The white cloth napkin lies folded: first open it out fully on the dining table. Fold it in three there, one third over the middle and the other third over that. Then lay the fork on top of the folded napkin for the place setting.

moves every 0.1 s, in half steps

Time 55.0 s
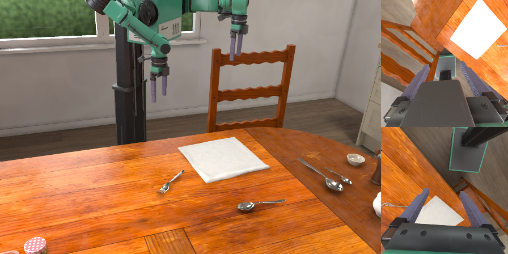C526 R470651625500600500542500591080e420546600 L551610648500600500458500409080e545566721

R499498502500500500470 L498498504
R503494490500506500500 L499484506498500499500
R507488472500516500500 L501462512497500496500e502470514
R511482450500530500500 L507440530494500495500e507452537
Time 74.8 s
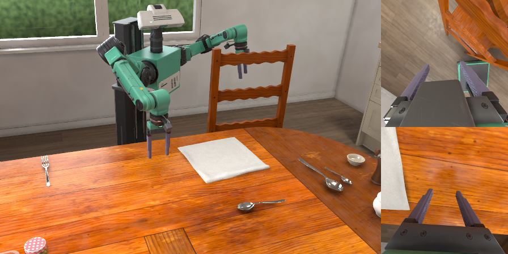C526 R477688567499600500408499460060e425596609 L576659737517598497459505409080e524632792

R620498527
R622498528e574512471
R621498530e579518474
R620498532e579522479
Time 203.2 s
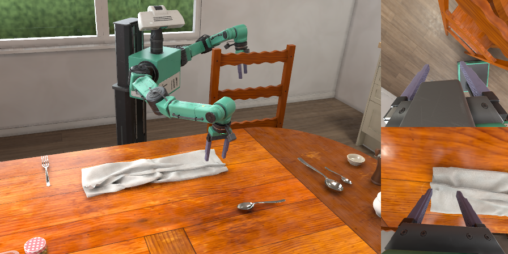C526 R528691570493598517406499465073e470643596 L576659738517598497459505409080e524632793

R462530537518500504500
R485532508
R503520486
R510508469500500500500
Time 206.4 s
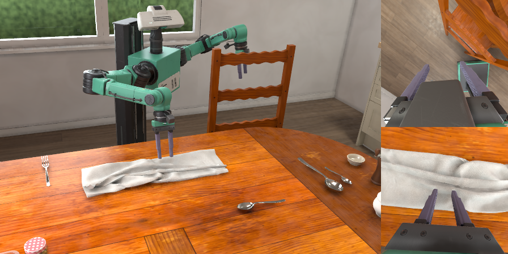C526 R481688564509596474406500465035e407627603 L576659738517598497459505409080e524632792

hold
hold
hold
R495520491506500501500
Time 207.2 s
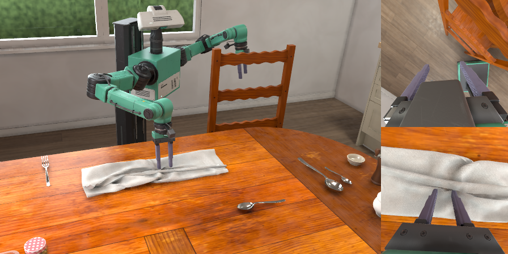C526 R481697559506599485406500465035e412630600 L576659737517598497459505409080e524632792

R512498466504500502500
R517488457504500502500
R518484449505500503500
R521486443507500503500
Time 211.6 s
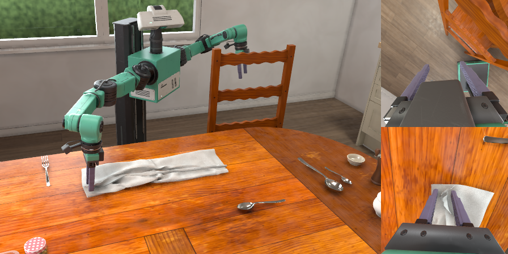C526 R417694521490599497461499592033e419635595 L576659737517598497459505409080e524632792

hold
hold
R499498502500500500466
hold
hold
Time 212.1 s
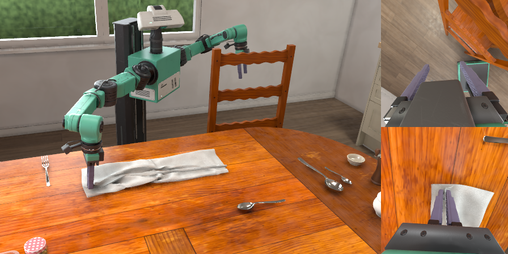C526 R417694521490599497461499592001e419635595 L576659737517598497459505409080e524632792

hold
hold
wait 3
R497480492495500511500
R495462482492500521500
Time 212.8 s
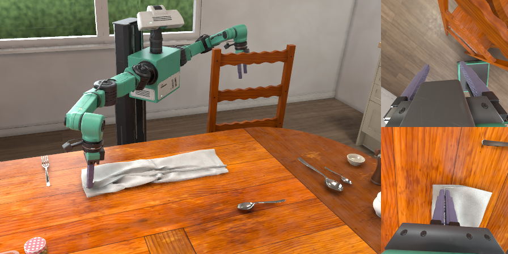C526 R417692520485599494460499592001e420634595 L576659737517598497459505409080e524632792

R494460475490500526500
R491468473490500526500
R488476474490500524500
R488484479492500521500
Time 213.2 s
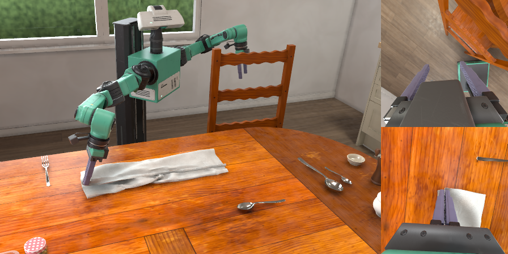C526 R415686514469594488461498592001e425635593 L576659737517598497459505409080e524632792

R493490488496500513500
hold
hold
hold
hold
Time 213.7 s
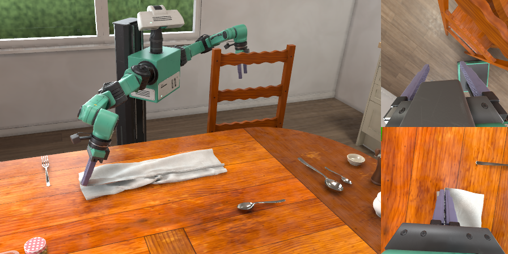C526 R415685513465593487461498592001e427635592 L576659737517598497459505409080e524632792

R503514495500502504500
R507528490501502512500
R510532494504500511500
R509530500504500506500
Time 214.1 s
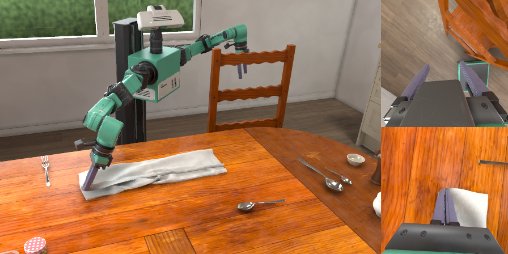C526 R416690511460591489462494592001e434635591 L576659737517598497459505409080e524632792

R506526505
R505520507
R504510506
R500502504
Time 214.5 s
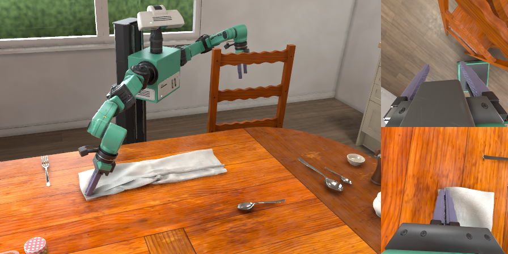C526 R417695512458590489462493592001e435638591 L576659737517598497459505409080e524632792

hold
hold
R499498502500500500516
hold
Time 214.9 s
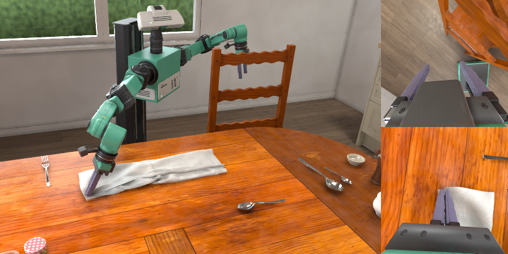C526 R417695512459590490462493592001e435638591 L576659737517598497459505409080e524632792

hold
hold
R502498496496500498500
R507498481487498496500
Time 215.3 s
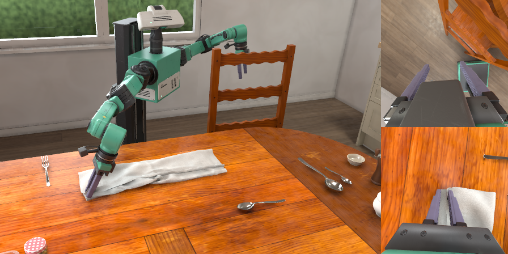C526 R418695512459591489462494592017e435637591 L576659737517598497459505409080e524632792

R511498468481496493500
R514498462479494492500
R514490467482496491500
R507476472487498496500
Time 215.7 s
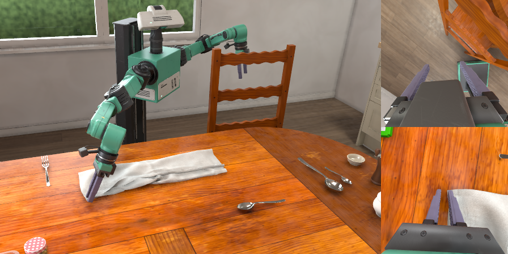C526 R420695504464590475459509591017e433638591 L576659737517598497459505409080e524632792

R498464486495494497500
R488454505503490499500
R480456519509488500500
R478470527513486500500
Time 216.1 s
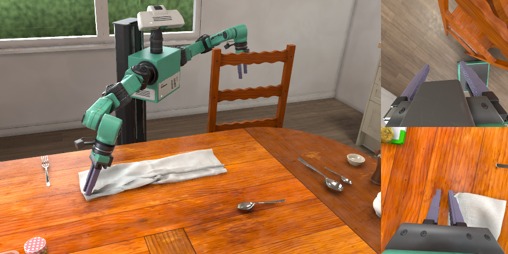C526 R418686504467591474454509588017e430636592 L576659737517598497459505409080e524632792

R482484523513488500500
R491494514
hold
hold
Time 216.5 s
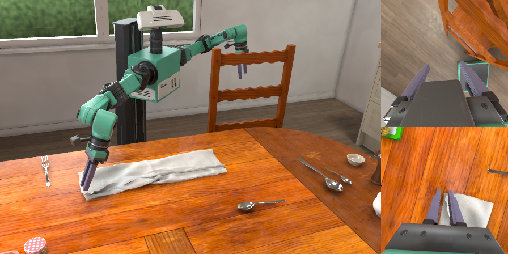C526 R416685506468592477449503586017e429635592 L576659737517598497459505409080e524632792

hold
R485494508504490500508
R472492517512478499500
R456490526518464500500
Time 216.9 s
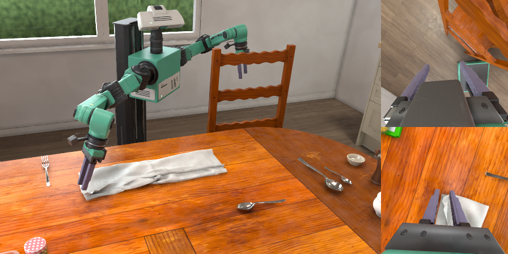C526 R414684508470593479442500582025e426635593 L576659737517598497459505409080e524632792

R448490535523454498500
R440492542524448496500
R436494545524444496500
R433498547522442495500
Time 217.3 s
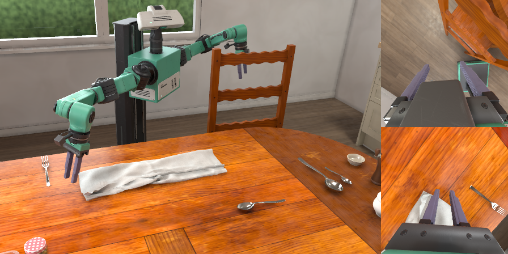C526 R401683516478597486416489553025e419632596 L576659737517598497459505409080e524632792

R435502551521440493500
R436508553520442492500
R438512554517442493500
R440516555515444492500
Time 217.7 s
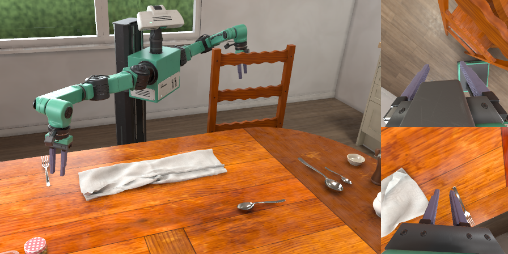C526 R387685526488599493401489511025e410632601 L576659737517598497459505409080e524632792

R443518557513446491500
R446520556510448489500e465520527
R451522554510452489500
R463520544506464492500
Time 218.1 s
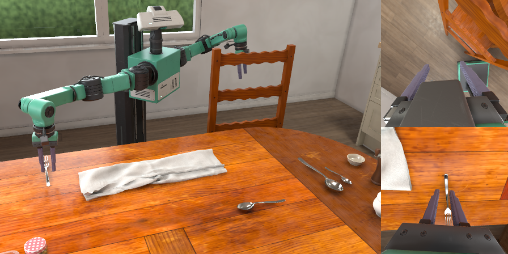C526 R375690538498600498404497472025e402635606 L576659737517598497459505409080e525633792

R474514530504474495500
R485506517502486496500
hold
hold
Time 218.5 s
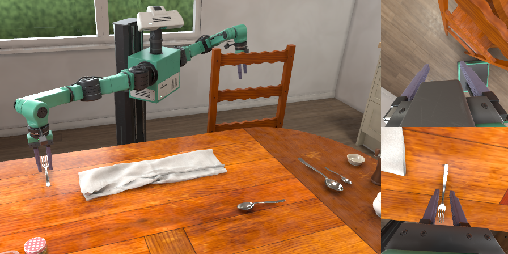C526 R372692542501600500408500460025e401636608 L576659737517598497459505409080e525632792

hold
hold
R497512505500502500500
R498528508500504500500
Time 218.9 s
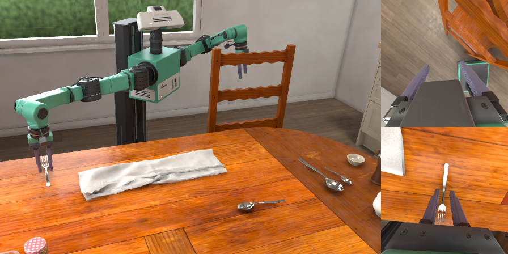C526 R371694543500600500408500462025e400637608 L576659737517598497459505409080e525632792

R499532506
R499528502
R499516502
hold
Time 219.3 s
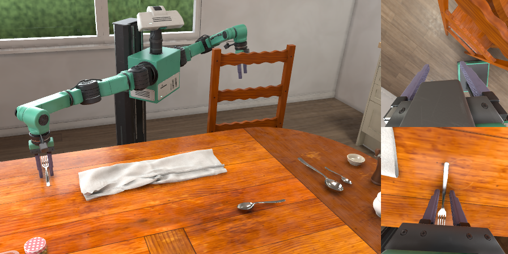C526 R371699543500600500407500462025e399640609 L576659737517598497459505409080e525632792

hold
R499498502500500500474
hold
hold
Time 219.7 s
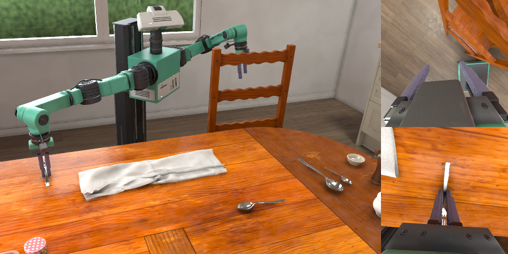C526 R371699543500600500407500462007e399640609 L576659737517598497459505409080e525632792

hold
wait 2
R504474502
R507452503500498500500
R519444507500492500500
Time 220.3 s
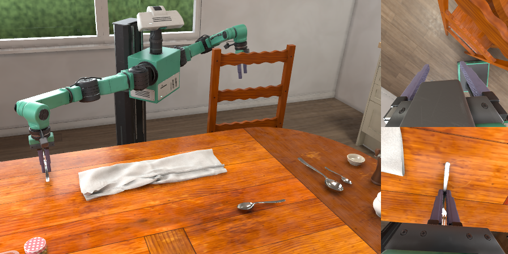C526 R372693543500600500408500461007e399638610 L576659737517598497459505409080e525632792

R534446508500488500500
R553454510500480500500e480498528
R571466514500474500500e477508524
R587476518500468500500
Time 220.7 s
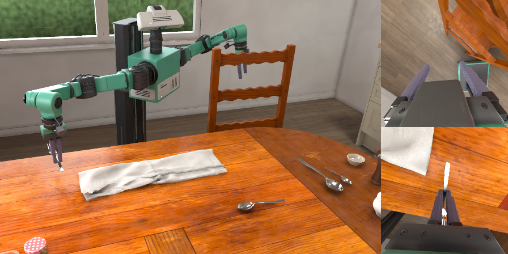C526 R385684545499600499416499446007e394637616 L576659737517598497459505409080e525632792

R599482521501464498500
R608490521501460498500e492496512
R612496521503458499500e497484505 Le497496501
R616500523503458499500e503482499
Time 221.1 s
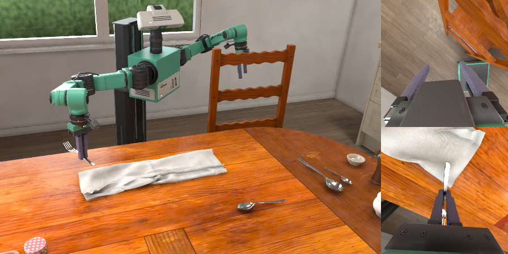C526 R408682550499600499435498424007e392636619 L576659737517598497459505409080e524632792

R616500523502458496500e507494490
R616500523502456496500e515500478
R616500523501456498500e521500470
R616500523501458498500e526504466
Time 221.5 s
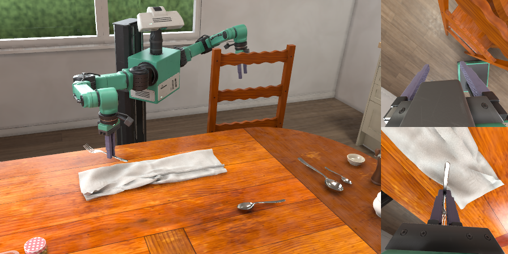C526 R433683555499600500463499407007e394635615 L576659737517598497459505409080e525633792

R617496521501458498500e533500460
R614498522501456498500e539502457
R614500522500456500500
R614502522500458500500
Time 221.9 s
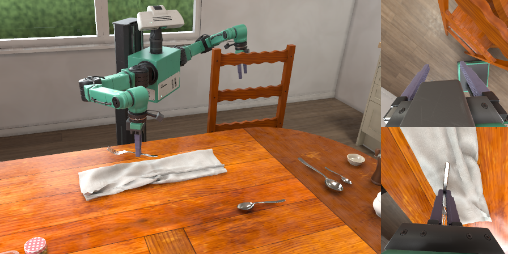C526 R458683559499600500495500400007e403635606 L576659737517598497459505409080e524632792

R611506523501460498500
R606510520499460497500
R598516519499462497500
R587522518499466497500
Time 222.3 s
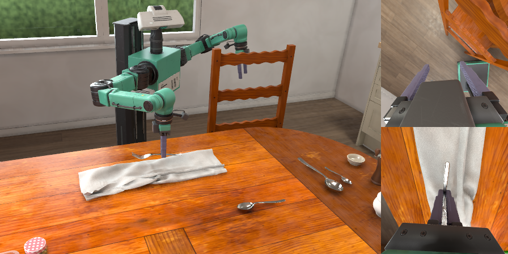C526 R481686563500600500524500403007e416636597 L576659737517598497459505409080e524632792

R574528516500472500500
R553534510500482500500
R530536506499490497500
R510532503499496497500
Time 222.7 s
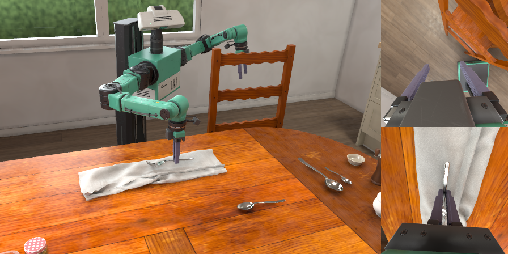C526 R492694565500600500536500407007e425637593 L576659737517598497459505409080e524632792

R499526502
R497514501
hold
R499498502
hold
R499498502500500500521
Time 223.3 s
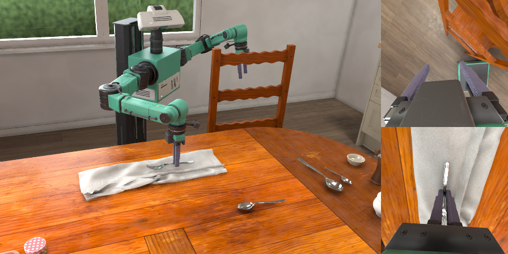C526 R491697565500600500536500407007e425637593 L576659737517598497459505409080e524632792

hold
R499500502
hold
R499498502
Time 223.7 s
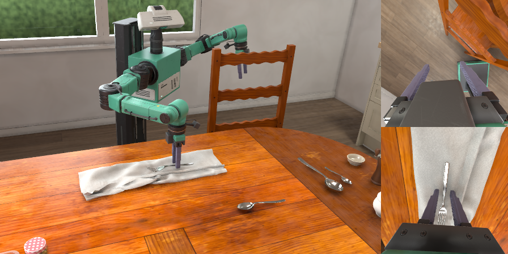C526 R491697565500600500536500407028e425637593 L576659737517598497459505409080e524632792

R498484499
R498466499
R499446502
R498432504
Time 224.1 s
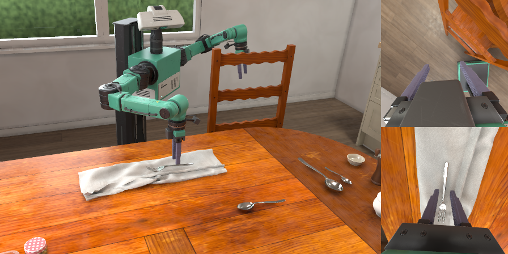C526 R491690565500600500536500407028e425637593 L576659737517598497459505409080e524632792

R489420504
R477412502
R456412503
R442418505
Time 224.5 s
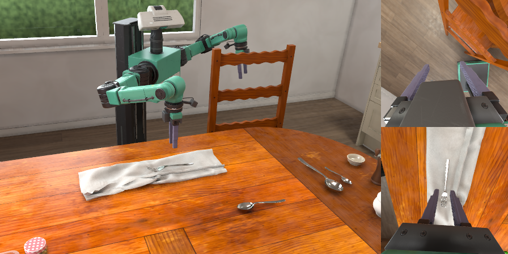C526 R487672565500600500536500407028e424635593 L576659737517598497459505409080e524632792

R448442506
R462468506
R470478503
R471478504e481478511 Le499500497
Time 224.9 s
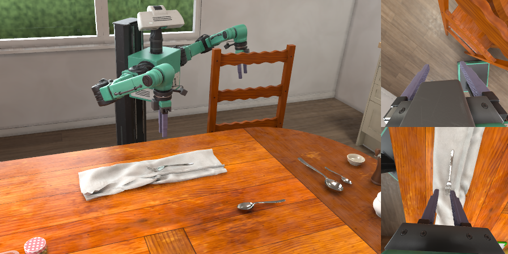C526 R477663566501600500536500407028e419634595 L576659737517598497459505409080e524632792

R471478504e480472515
R469478505e477474515
R464476505e473478518
R464478505e476478517
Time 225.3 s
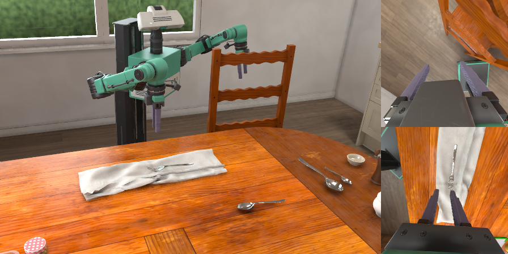C526 R471658567500600500536500407028e414628599 L576659737517598497459505409080e525632792

R479488503e486486511
R493496501
hold
hold
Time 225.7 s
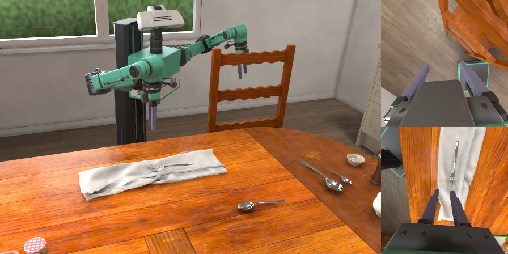C526 R468657567500600500536500407028e412626600 L576659737517598497459505409080e524632792

hold
hold
hold
hold
